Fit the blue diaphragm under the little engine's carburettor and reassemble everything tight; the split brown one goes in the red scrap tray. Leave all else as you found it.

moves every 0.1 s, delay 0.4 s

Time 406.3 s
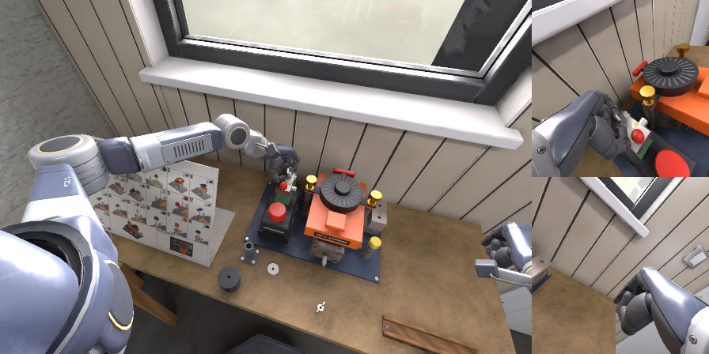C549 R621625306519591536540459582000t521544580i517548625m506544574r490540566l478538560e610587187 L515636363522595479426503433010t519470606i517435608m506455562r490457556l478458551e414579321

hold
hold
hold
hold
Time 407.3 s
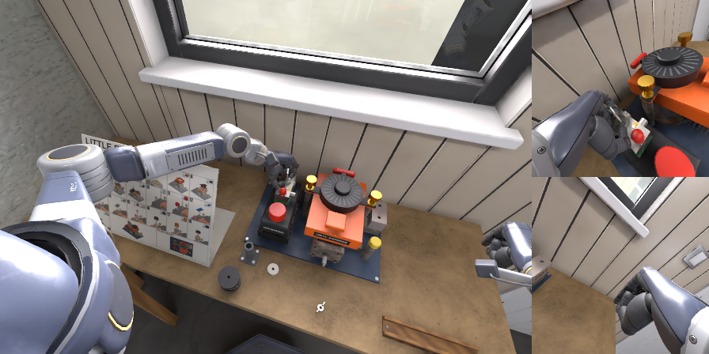C549 R621625306519591536540459582000t521544580i517548625m506544574r490540566l478538560e610587187 L514642363522595479426503433010t519470606i517435609m506455562r490457556l478458551e415581320

L499504499e501499501
L499504499
L499503499
hold
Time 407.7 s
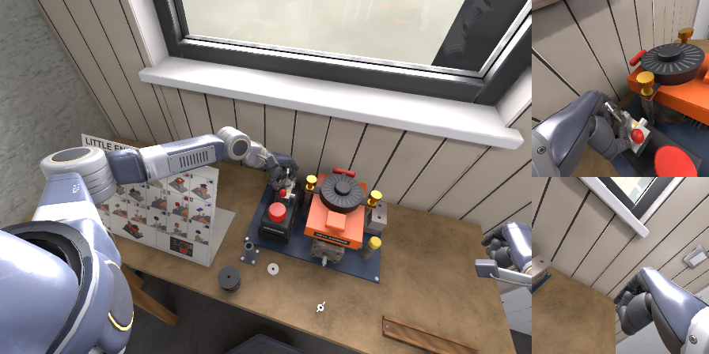C549 R621625306519591536540459582000t521544580i517548625m506544574r490540566l478538560e610587187 L515644363522595479426503433010t519470606i517435609m506455562r490457556l478458551e415583320

hold
hold
Lt501495497i501505498
Lt500500501i500501500
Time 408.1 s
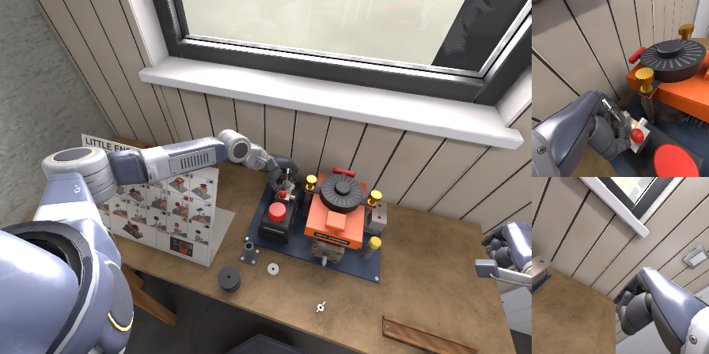C549 R621625306519591536540459582000t521544580i517548625m506544574r490540566l478538560e610587187 L514646363523595479426503433010t519469606i517435609m506455562r490457556l478458551e416583320

Lt500502500i500499500
Lt500503501i500497500
Lt500504500i500496500
Lt499506500i499494499m500501503r500501502l500501501
Lt498504500i499495499m500502507r500500504l501503503
Lm500502507r500501504l500501504
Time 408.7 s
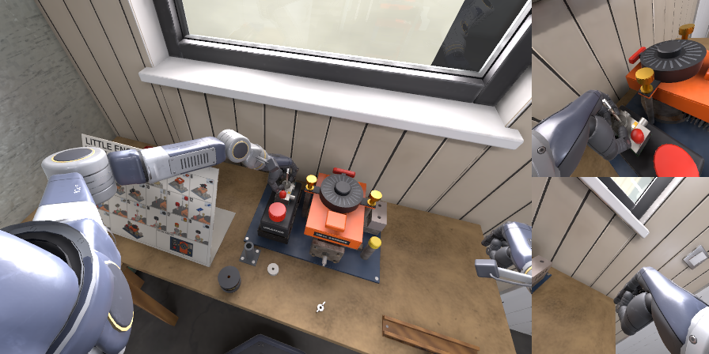C549 R621625306519591536540459582000t521544580i517548625m506544574r490540566l478538560e610587187 L514646363523595479426503433012t519471606i517434609m506455562r490457556l478458551e416583320

Lt499501500i500500499m500501507r500502506l501502504
Lm500500505r500502505l500501506
L500495499i500502500m500500504r500500503
L500485499i500501500r500500502
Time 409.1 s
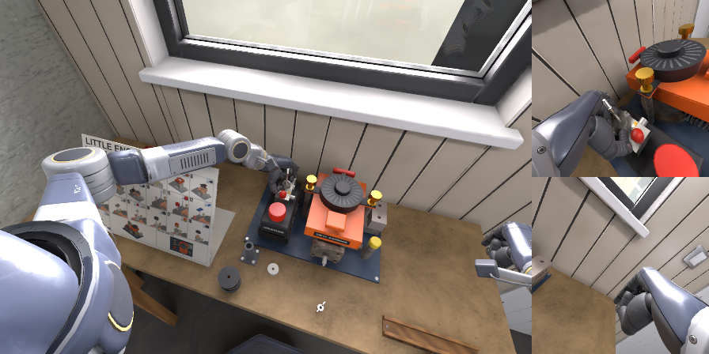C549 R621625306519591536540459582000t521544580i517548625m506544574r490540566l478538560e611587187 L514646363522595479426503433020t518476606i517428608m506456567r490457559l478460553e416583320

L499472500r500500502
L499462499e496479504
L499456499e497475505
L500455499e497475504
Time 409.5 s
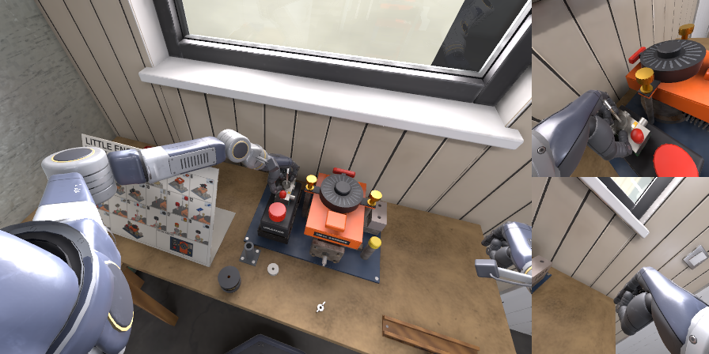C549 R621625306519591536540459582000t521544580i517548625m506544574r490540566l478538560e610587187 L515644363522595479426503433019t517477606i517429608m506457573r490459564l478461559e415581320

L500462499
L499472499
L499483499
L500492499
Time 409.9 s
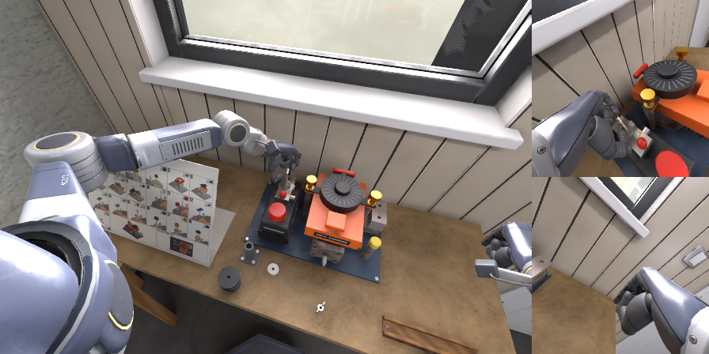C549 R621625306519591536540459582000t521544580i517548625m506544574r490540566l478538560e610587187 L515628363523595480426503433019t517477606i517429608m506457574r490459566l478461559e413571322

L500498499
hold
hold
hold
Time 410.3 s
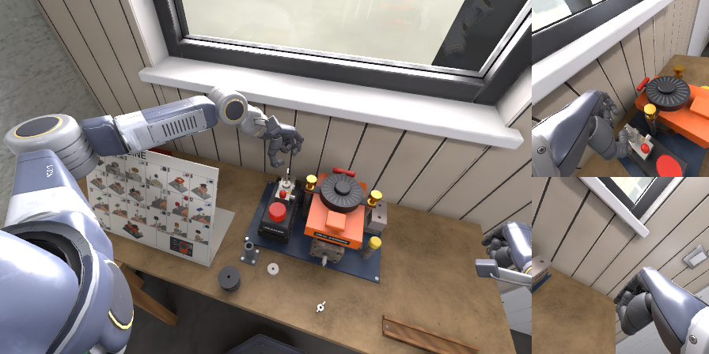C549 R621625306519591536540459582000t521544580i517548625m506544574r490540566l478538560e611587187 L514617363522595479426503433019t517477606i517429608m506457574r490459566l478461559e413567322

L497495489501502501500
L495491478503505502500
L493488466505507503500e486484492
L491489456506509505500
L490498450506510505500
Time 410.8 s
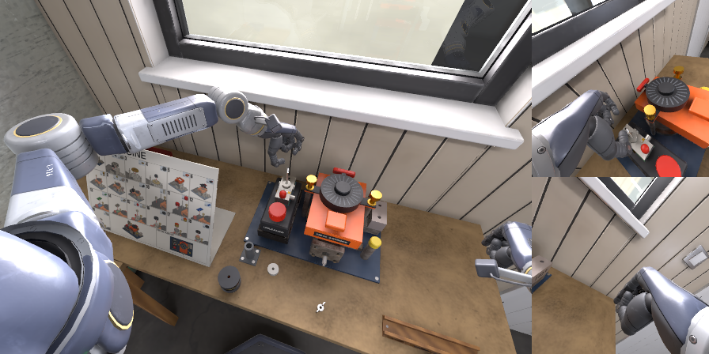C549 R621625306519591536540459582000t521544580i517548625m506544574r490540566l478538560e611587187 L514617363522595479425503434019t517477606i517429608m506457574r490459566l478461559e412567322

L490509449506511505500e487492490
L491521453506510505500
L492531459505508504500
L493540465504507503500
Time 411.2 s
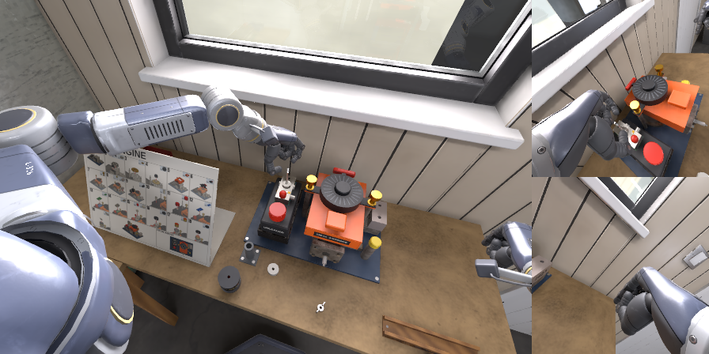C549 R621625306519591536540459582000t521544580i517548625m506544574r490540566l478538560e611587187 L511612347515598485418504443019t517477606i517429608m506457574r490459566l478461559e405561317

L494545470503506503500
L494546473503506503500
L494547475503506503500
L495546475504505502500e501534490
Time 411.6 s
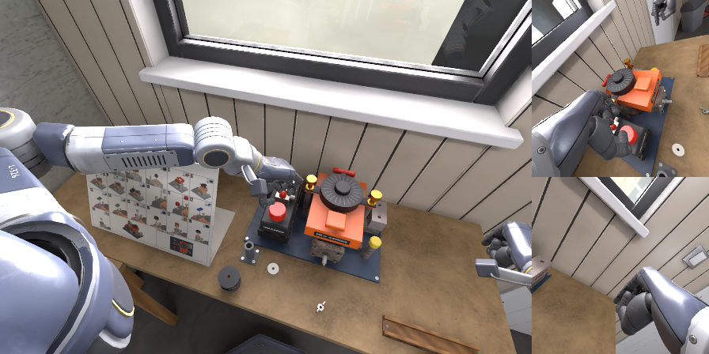C549 R621625306519591536540459582000t521544580i517548625m506544574r490540566l478538560e611587187 L507623328507599492411502455019t517477606i517429608m506457574r490459566l478461559e402564314

L496542477504504502500e501533488
L496532482503504502500e501526489
L497522488
L498511494
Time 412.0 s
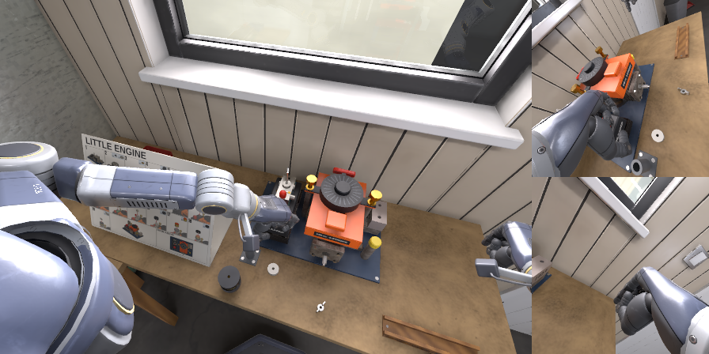C549 R621625306519591536540459582000t521544580i517548625m506544574r490540566l478538560e611587187 L505642318502600496407501462019t517477606i517429608m506457574r490459566l478461559e402575312

L499503498500501500500
hold
hold
hold
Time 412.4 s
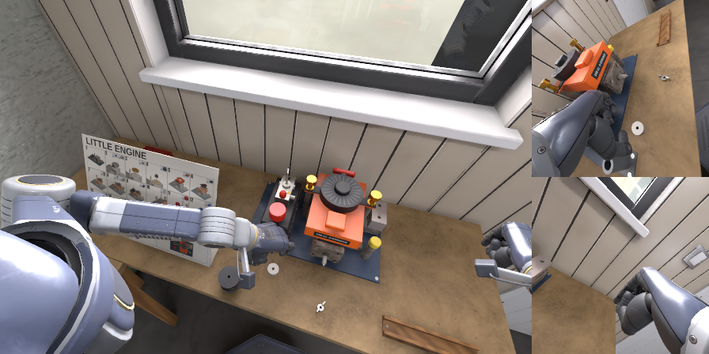C549 R621626306519591536540459582000t521544580i517548625m506544574r490540566l478538560e611587187 L503657310500600500406500467019t517477606i517429608m506457574r490459566l478461559e402588307

hold
Lt500501501i500499502m500500501
Lt501505509i500492511m499499512
Lt502517517i501479517m498485535
Lt500528516i505471514m499463547
Lt499529508i507476506m501442538
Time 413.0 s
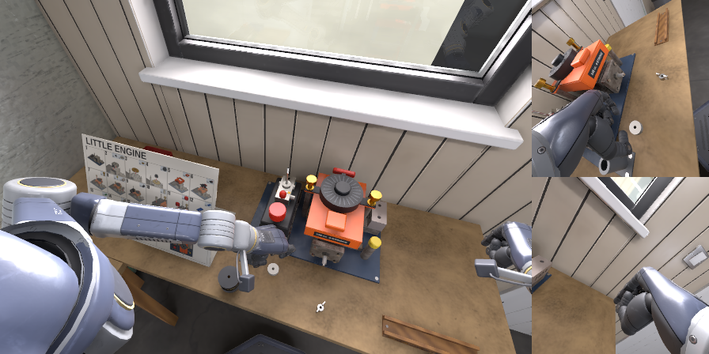C549 R621625306519591536540459582000t521544580i517548625m506544574r490540566l478538560e611587187 L503657310500600500405500468020t517477606i517429608m506457574r490459566l478461559e402587307

Lt498518501m502452518
Lt497509499i503496499m502470503
Lt498503499
Lm500496499
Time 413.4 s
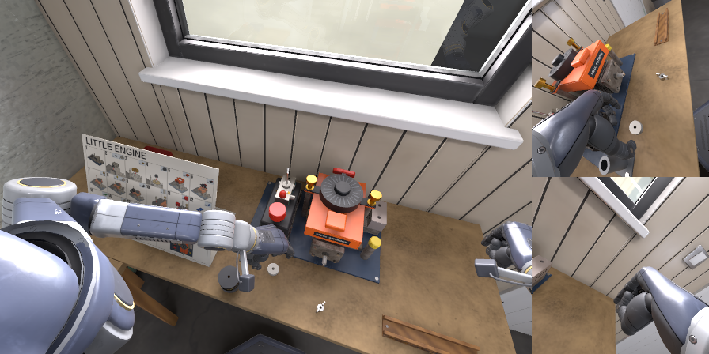C549 R621625306519591536540459582000t521544580i517548625m506544574r490540566l478538560e611587187 L503657310500600500405500468066t518499624i519402626m504435617r490459566l478461559e402587307

L500503499t500490501i500509500m500508499
L500508499t500487501i500512501m500511499
L500512499t500487501i500513500m500511500
L500514499t500487500i500512500m500512500
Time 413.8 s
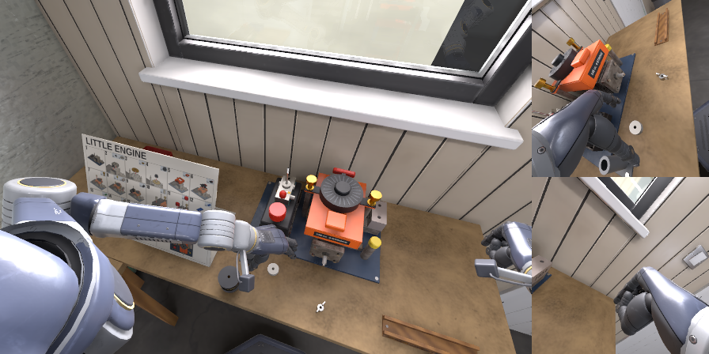C549 R621625306519591536540459582000t521544580i517548625m506544574r490540566l478538560e611587187 L503657310500600500405500468096t515512623i524395624m507394626r490459566l478461559e402587307

L500514499t500487500i500512500m500512500
L500513499t500487500i500512500m500512500
L500511498500499500500t500488500i500511500m500512500
L499510499t500497500i500505500m500510500
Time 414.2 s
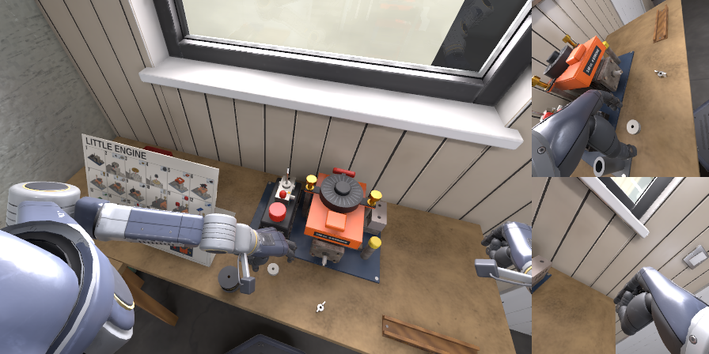C549 R621625306519591536540459582000t521544580i517548625m506544574r490540566l478538560e611587187 L503662310500600500405500468074t515497624i523410625m507407625r490459566l478461559e403590306

L499510499t500498500i500504500m500505500
L499510500t500498500m500503500
L500508500i500502500l501500500
L500503499
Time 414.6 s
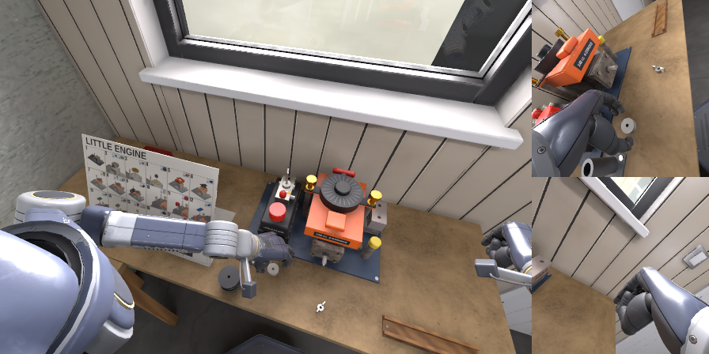C549 R621625306519591536540459582000t521544580i517548625m506544574r490540566l478538560e611587187 L503668310500600500406500467045t515483624i523424625m507423625r490459566l478461559e403594304

Lt500497500i500502500m500502500
L499500499t500492499i500505499m500504499r500500498l500500498
Lt500487498i500507499m500507499r500500497l500500497
Lt501488498i500507499m500507499l501500497
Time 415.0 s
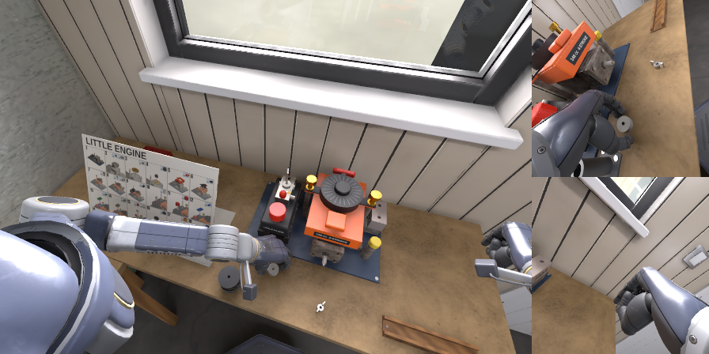C549 R621625306519591536540459582000t521544580i517548625m506544574r490540566l478538560e611587187 L503671310500600500406500467042t515482624i523425625m506425625r490459566l479461559e404596303

Lt501491498i500506499m500506499r500500497l501499497
Lt501493498i499506499m500505499r500500497
Lt500492498i499506499l500500498
Li499506499r500500497l500500498
Ll500500498
